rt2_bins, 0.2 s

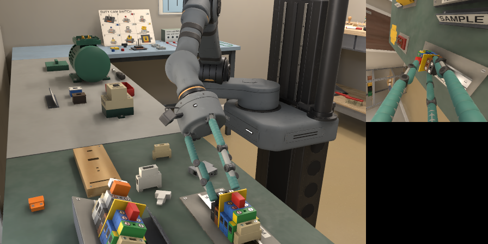R 430 441 73, 1 77 -64, 87 -32 -38, 47. Base. Camera 756 974 437, -37 -86 -35, -92 40 1

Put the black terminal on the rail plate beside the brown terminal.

0 128 128 132 130 128 128 131 128 128 128
